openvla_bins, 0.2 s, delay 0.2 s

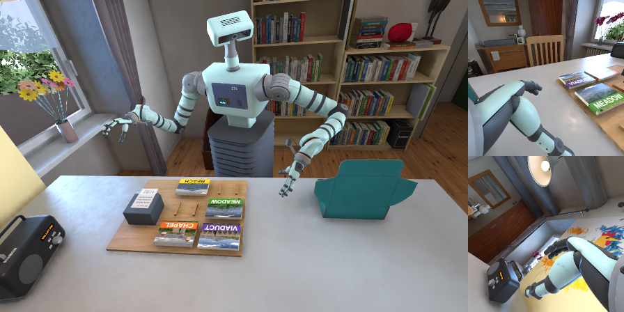R -535 -84 995, -30 93 -23, -33 -32 -89, 66, tips 13 0 105, 18 78 105, 3 79 105. L 186 111 908, -60 61 52, 10 -58 81, 81, tips 13 24 96, 18 -102 96, 3 -103 97. Base. Camera 1494, -8 -82 -57

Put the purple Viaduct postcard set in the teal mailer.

128 128 128 128 128 128 210 128 128 128 128 128 128 128 128 128 96 146 116 128 125 132 255 128 128 128 128 128 128 128 128 128 128 128 128
